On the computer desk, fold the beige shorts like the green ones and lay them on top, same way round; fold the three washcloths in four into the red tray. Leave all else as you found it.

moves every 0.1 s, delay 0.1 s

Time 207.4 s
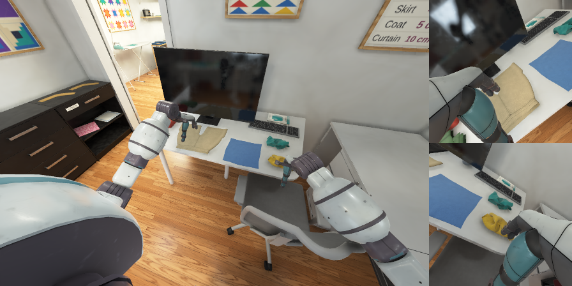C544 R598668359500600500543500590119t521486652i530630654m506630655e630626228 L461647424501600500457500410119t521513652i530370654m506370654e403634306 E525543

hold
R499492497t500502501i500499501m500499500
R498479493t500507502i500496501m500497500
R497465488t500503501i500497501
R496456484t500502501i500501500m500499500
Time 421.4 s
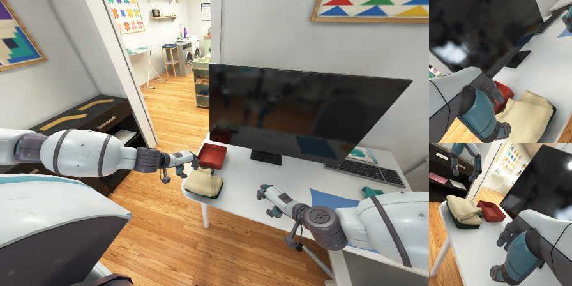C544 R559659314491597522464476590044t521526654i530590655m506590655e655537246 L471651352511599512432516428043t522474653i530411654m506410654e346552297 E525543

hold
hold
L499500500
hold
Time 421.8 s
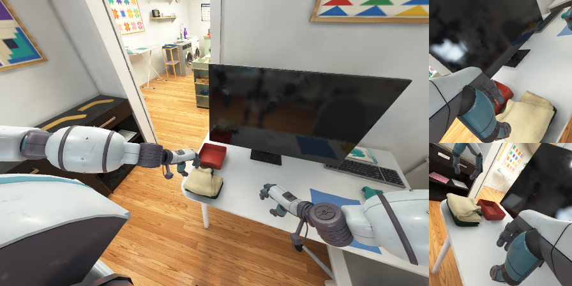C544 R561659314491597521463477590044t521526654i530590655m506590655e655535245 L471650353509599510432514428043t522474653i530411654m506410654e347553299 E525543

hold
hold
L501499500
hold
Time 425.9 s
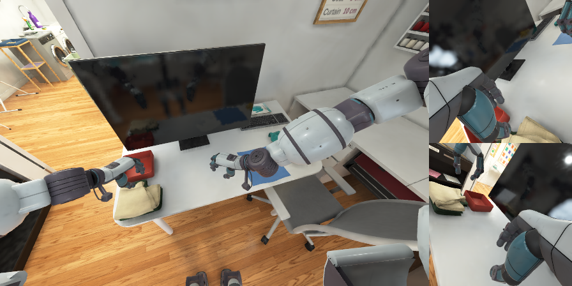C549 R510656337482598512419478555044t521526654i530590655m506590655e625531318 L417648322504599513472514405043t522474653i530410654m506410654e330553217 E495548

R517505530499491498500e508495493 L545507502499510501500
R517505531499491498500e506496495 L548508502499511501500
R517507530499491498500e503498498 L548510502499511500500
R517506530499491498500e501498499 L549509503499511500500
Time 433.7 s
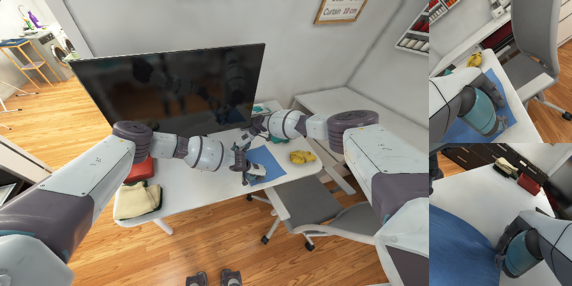C549 R546697396500600500403500474001t523553649i529572652m506576652e607579324 L561696344505600502404505474019t522460653i530421655m506420655e433589322 E495548

Lt501489497i500509497m500504498
Rt501512495i500489496 Lt502478493i500515495m500508497
Rt502516493i499485494m500496499 Lt503469488i499520493m500511496
Rt502517492i499484494 Lt503476490i499515494
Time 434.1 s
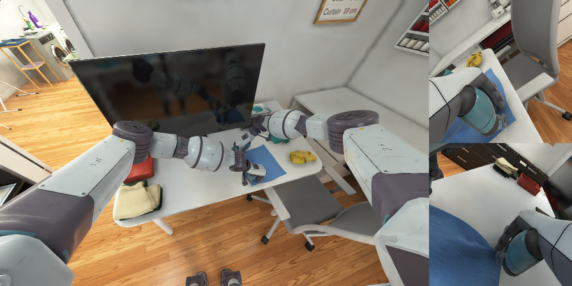C549 R546697396500600500403500474000t523557648i530572652m507571651e607579324 L561696344505600502404505474000t523447649i530432652m506426653e433590322 E495548

Rt502518492i499483494m500496499 Lt499514505i500493503m500496503
Rt503517493 Lt500513505i501496502m500496503
Rt502514494i500485495m500497499 Lt501502501i501500500m500499501
Rt503509497i500488496m500497500 Lt500505502i500498501m500500501
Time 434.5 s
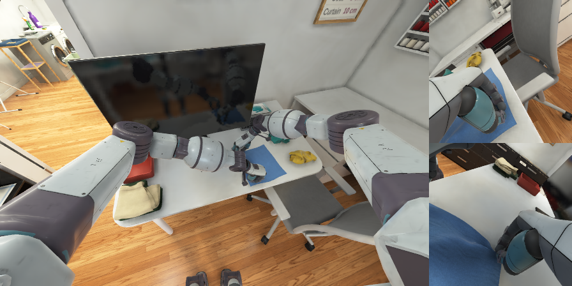C549 R546696396500600500403500474000t521560647i529570652m506570651e607579324 L561696344505600502404506474006t522453652i530428654m506426654e433590322 E495548

Rt502505499i500491497m500498500 Lt500499500i500499500m500501500
Rt502502500i500493498m500500501 Lt501492498i500504499m500502499
Rt503511496i500486495m500497499 Lt502480493i500513496m500506497
Rt504518492i500482493m500494498 Lt504471488i499519493m501509496
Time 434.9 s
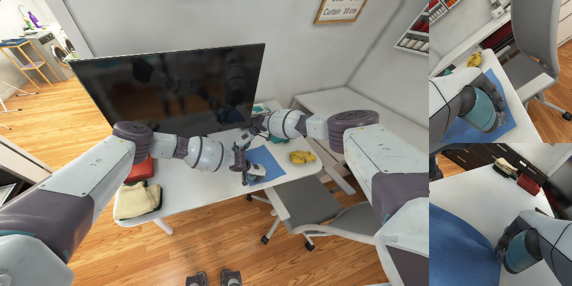C549 R546697396500600500403500474000t521559648i530570653m506569652e607579324 L561696344505600502404505474000t522448651i530430653m506429653e433590322 E495548

Rt504520490i499482492 Lt503476489i499516493m501508497
Ri499481492 Li499517492m500506498
Ri498481492m500494498 Lt504478489i500518492
Lt500508504i501498502m499497504
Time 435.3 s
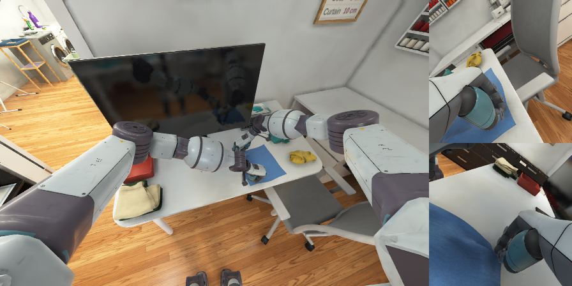C549 R546697396500600500403500474000t521561648i531569653m506567652e607579324 L561696344505600502404506474000t521443650i529431653m506435651e433590322 E495548

Rt505519491m501494497 Lt500506504i500500502m500499504
Ri499480492 Lt500504503i499501501m500501502
Lt500499501i500504500m500505500
Lt500498501i500506500m500506500
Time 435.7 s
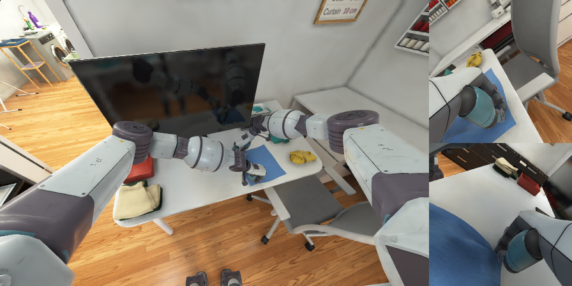C549 R546697396500600500403500474000t520560648i528570654m506566652e607579324 L561696344505600502404506474000t521446653i530431655m506434655e433590322 E495548

Rt505520490m500494497 Lm500505500
Ri501479491 L499499500t501508500i500500499m500495499
L499495501t501512499i500496498m500492499
Rt506521490 L498492503t501505499i500502499m500498499
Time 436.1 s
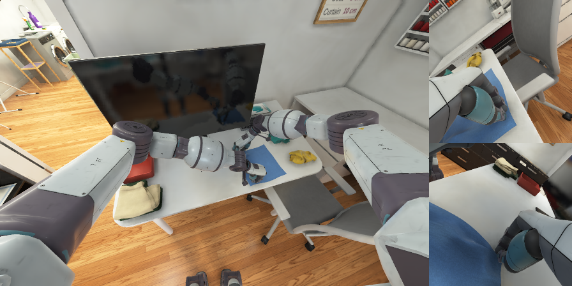C549 R546697396500600500403500474000t519560648i528570654m506566652e607579324 L560696344505600502404505474000t521449654i530433655m506435655e432589323 E495548

L498492504t500502500i500499500m500498500
L498495504500500499500t500502500i500497500m500497500
Lt500506500i500492500m500492500
Lt500509500i500489500m500489500
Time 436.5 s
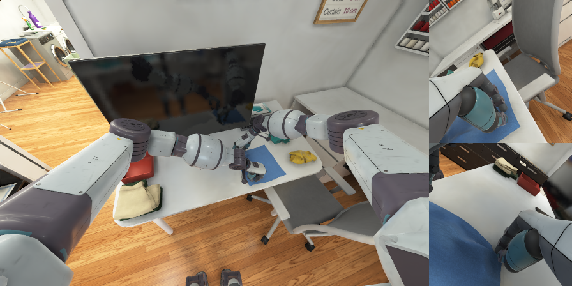C549 R546697396500600500403500474000t520560649i529570654m506566652e607579324 L560693345506600502404506474004t522455653i530431654m506430654e431587323 E495548

Lt500511500i500488500m500489500
Lt500509500i500490500m500491500
Lt500506500
hold
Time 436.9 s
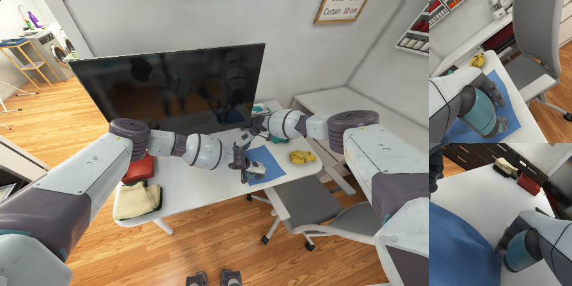C549 R546697396500600500403500474000t520560649i529570654m506566652e607579324 L560693345506600502404506474029t521466653i530417654m505418654e431587323 E495548

hold
L501504500t500502500i500499500m500498500
L501508500
L501510500
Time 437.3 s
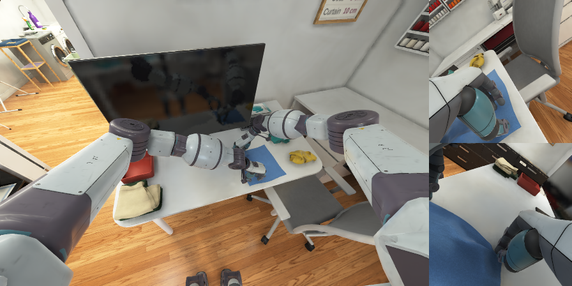C549 R546697396500600500403500474000t520560649i529570654m506566652e607579324 L560694345506600502404506474033t521468653i530415655m505415654e432588323 E495548

L501508500e505501500
Le504499501
Lt500498500i500502500m500502500
Lt501497500m500501500
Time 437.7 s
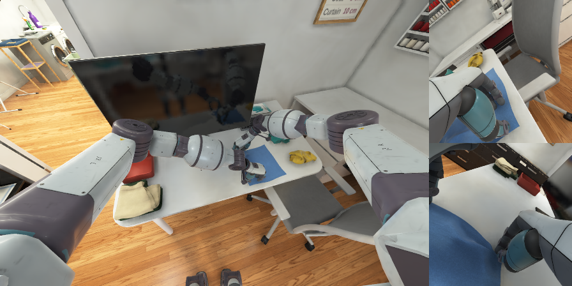C549 R546697396500600500403500474000t520560649i529570654m506566652e607579324 L560696345506600502404506474035t521470653i530415655m505414654e433588323 E495548

L500503501500500499500t502488498i499507498m500504499
L500503501501500498500t503478495i499513497m501507498
Lt503475493i499515496m501508498
L499502500501500498500t503476491i500516495m501509497
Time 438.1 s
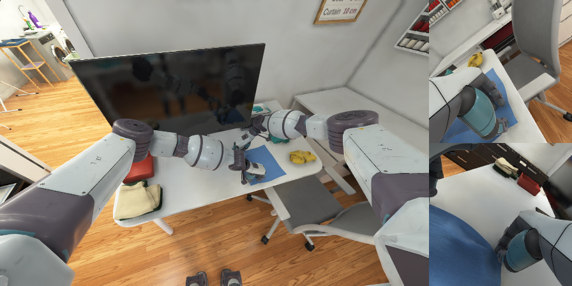C549 R546697396500600500403500474000t520560649i529570654m506566652e607579324 L560696345507600503404507474012t523455650i529425652m506420653e432589322 E495548

L500500500500500497500t502481492i500514495m500509497
L499501499500500497500t501486495m500507498
L500500500501500498500t498518507i500491504m499494504
L499500500501500497500t499516506i500494503m499495504
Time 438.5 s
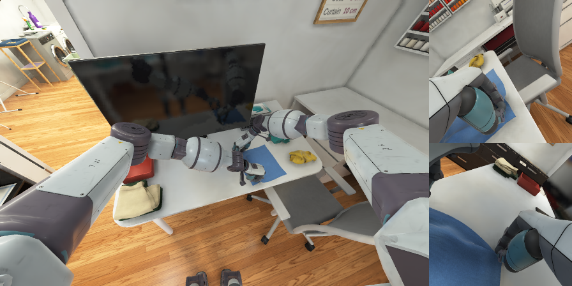C549 R546697396500600500403500474000t520560649i529570654m506566652e607579324 L560696345510599503404511474000t523443647i530430651m506430650e430591321 E495548

L499500501501500497500t499511506i500497503m500499504
Lt499502503i500502501
Li500504500m500505500
Lt500496499i500505499m500503499
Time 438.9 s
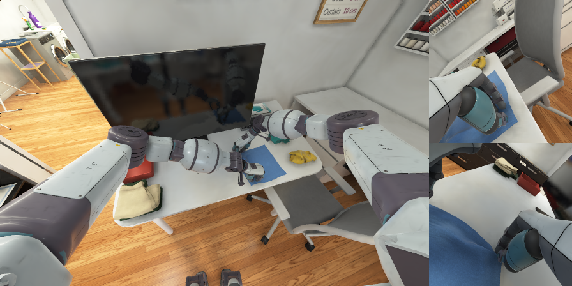C549 R546697396500600500403500474000t520560649i529570654m506566652e607579324 L560696346513599504404514474006t522453653i530426655m506427655e429592321 E495548

Lt501482493i500513495m500508496
Lt503470487i500520492m501511495
L501502499500500499500t503472487i499519492m501510496
Li499518492
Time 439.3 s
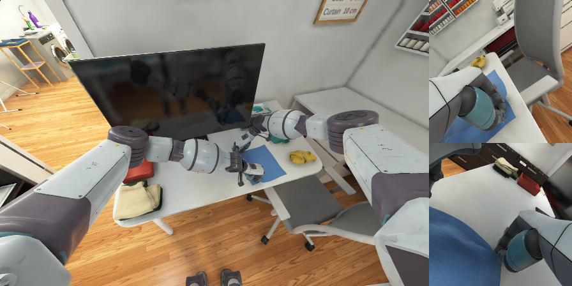C549 R546697396500600500403500474000t520560649i529570654m506566652e607579324 L560696345513599504404514474000t522444650i531432653m506435651e428593320 E495548

Lm500505498
Lt504476488i500519491
hold
Li499519492m500505498
Lt500506503i500499501m500498503
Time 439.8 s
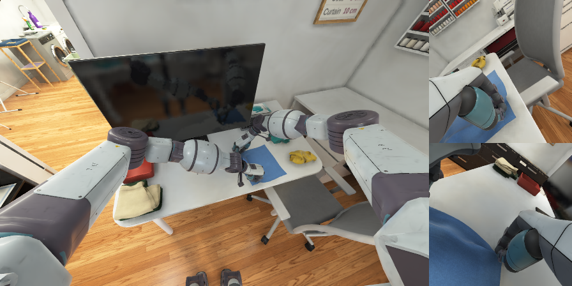C549 R546697396500600500403500474000t520560649i529570654m506566652e607579324 L560696345514599504404514474000t521443650i529432653m506436652e428593320 E495548

Lt500504503i500501501m500500503
Li499502501m500501502
Lt500500502i500504500m500504501
Lt500499501i500506500
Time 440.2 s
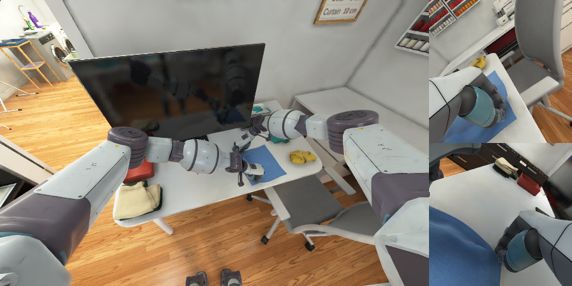C549 R546697396500600500403500474000t520560649i529570654m506566652e607579324 L561696345514599504404514474000t521446653i530431655m506437655e428593320 E495548

L499499500500500501500i500507499
L499495500499500503500i500509498
L500490500499500505500t501487495i499512495m500506497
L501487501498500507500t503473488i498520491m501510494
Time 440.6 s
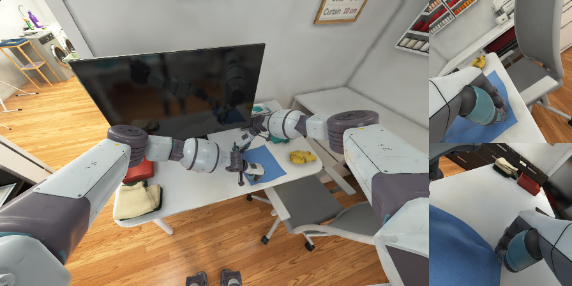C549 R546697396500600500403500474000t520560649i529570654m506566652e608579324 L560694345510599503404511474000t521447654i531434656m506439655e429590321 E495548

L501490500498500506500t505464483i498525488m501512493
Lt505465483
Lt501503500i502502499m499496500
hold
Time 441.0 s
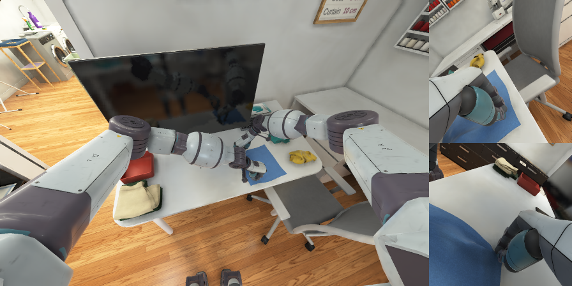C549 R546697396500600500403500474000t520560649i529570654m506566652e607579324 L560692345505600502404505474000t521445653i530434655m506440654e432585324 E495548

Li500502499m500496500
Lt502490496i500509497m500501499
Lt502485495i500511496m501504498
Lt502489496i500508497m501503498
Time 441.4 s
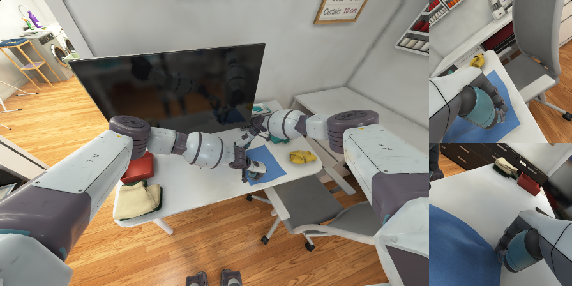C549 R546697396500600500403500474000t520560649i529570654m506566652e607579324 L560691345505600502404505474000t520447652i530435655m506437654e432585324 E495548

Lt501497499i500503499m500501500
Lt501500499i500501499m500499500
hold
Lt501498499m500501500
L499501500t500499500i500501500m500499500
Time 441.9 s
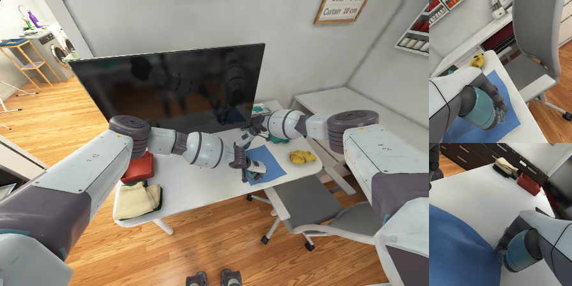C549 R546697396500600500403500474000t520560649i529570654m506566652e607579324 L560691345505600502404505474000t520448652i531435654m506436654e432585324 E495548

L497500500500500499500t500509501i500491501m500490501
L495500501501500498500t500523501i500480501m500482501
L495502500t501527501i500478501m500479501
L495503499t500521500i499480500m500485500
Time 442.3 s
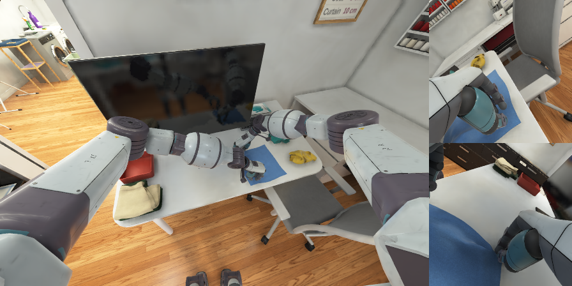C549 R546697396500600500403500474000t520560649i529570654m506566652e607579324 L559692345507600503404507474027t521467653i531418656m506421655e429586323 E495548

Lm500487499
L499502501t500504500m500492500
L501506500i500499499m500495500
L500510500t501499500
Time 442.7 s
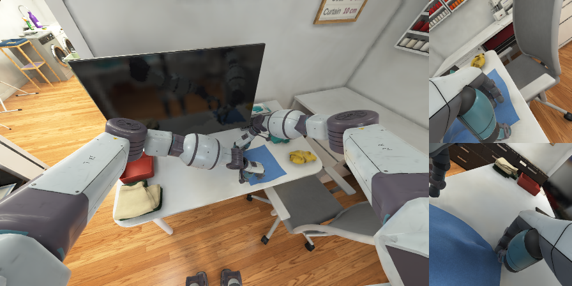C549 R546697396500600500403500474000t520561649i529570654m506566652e607579324 L558693345507600503404507474049t521477653i530407655m506408654e429587323 E495548

L500511500t501499500
R500500500 L499509501
L500505500
hold
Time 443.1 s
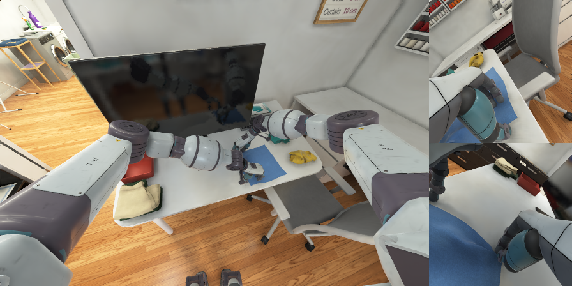C549 R546697396500600500403500474000t520561649i529570654m506566652e607579324 L558696346507600503404507474048t521477653i530408654m506408654e430588323 E495548

hold
hold
Lt500499500i500501500m500501500
hold
Lt501489498i500507499m500504499
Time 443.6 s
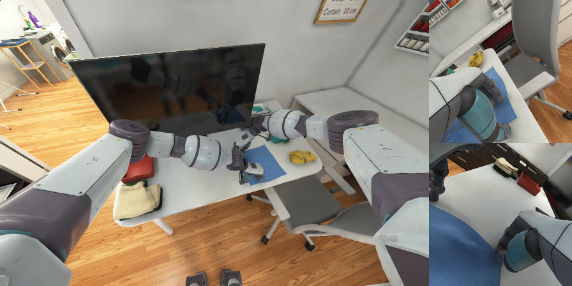C549 R546697396500600500403500474000t520561649i529570654m506566652e607579324 L558696345506600502404506474047t521476653i530408654m506409654e431588323 E495548

L500504500500500499500t502476495i500514497m500508498
Lt503466491i499520495m500511497
Lt500505502i500496501m500499501
hold
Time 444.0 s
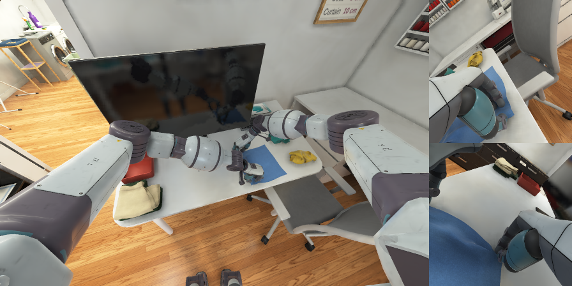C549 R546697396500600500403500474000t520561649i529570654m506566652e607579324 L558697345506600502404507474011t523452648i529424651m506417652e430589322 E495548

L499499500
Lt499515502
Lt500508501i500502500m500502500
hold
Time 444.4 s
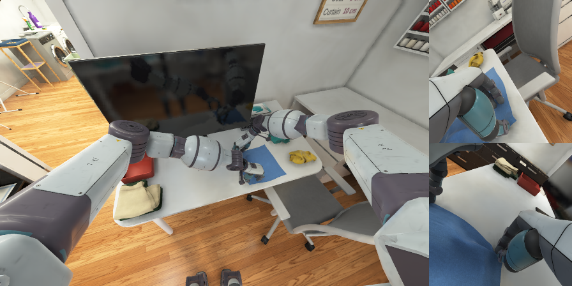C549 R546697396500600500403500474000t520561649i529570654m506566652e607579324 L558696345507600502404507474039t521470653i530411654m506411654e430589323 E495548

Lt500499501i500502500
Lt500497500i500503500m500504500
Lt500496500m500502500
Lt500501500i500499500m500501500
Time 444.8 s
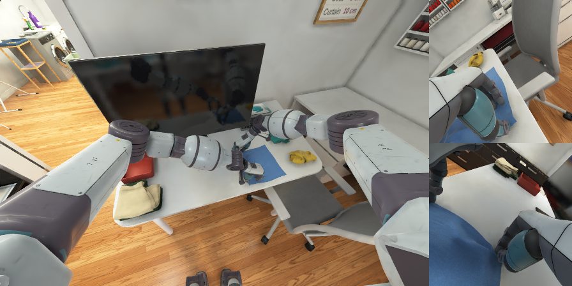C549 R546697396500600500403500474000t520561649i529570654m506566652e607579324 L558696345506600502404507474033t521469653i530415654m506416654e430588323 E495548

Lt500499500i500502500m500501500
Lt501492498i500505499m500503499
Lt500501500i500499500m500501500
Lt500500501i500500501
Lt501496500i500503500m500502500
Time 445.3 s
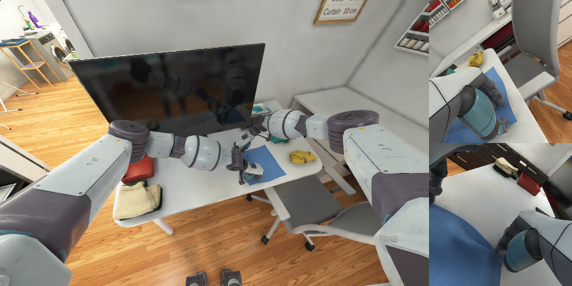C549 R546697396500600500403500474000t520561649i529570654m506566652e607579324 L558696345507600502404507474028t521465652i530416654m506417654e430589322 E495548

Lt502484496i500512497m500506498
Lt503471490i500520493m500511496
Lt503473490i499518494m500510496
Lt501486495i499510497m500506498
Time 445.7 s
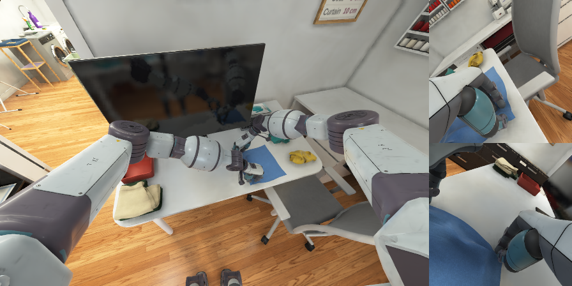C549 R546697396500600500403500474000t520561649i529570654m506566652e607579324 L558696345507600502404507474000t523446647i530430650m506425651e430589322 E495548

Lt498520507i500489505m500493504
Li501489504
hold
Lt500510502
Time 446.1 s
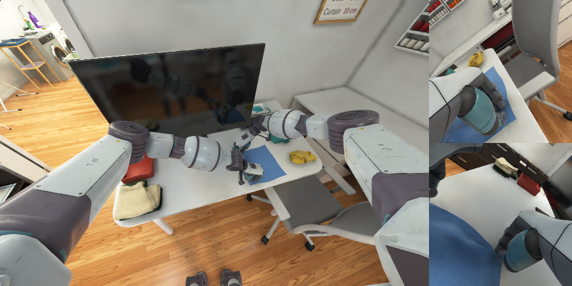C549 R546697396500600500403500474000t520561649i529570654m506566652e607579324 L558696345507600502404507474016t521458652i530422654m506421654e430589322 E495548

Lt500507501
Lt500507501
Lt500507502
Li500501500
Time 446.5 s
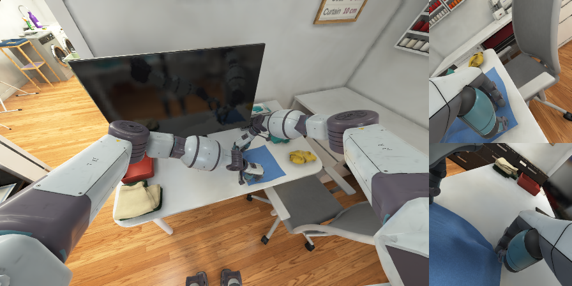C549 R546697396500600500403500474000t520561649i529570654m506566652e607579324 L558696345507600502404507474022t521462653i530420655m506420655e430589322 E495548

L499501500500497501500
L499498501499494501500t500503501m500501500
L499495503499489502500t500501500i500501500
L499491505499485502500t501498500i500501500m500502500
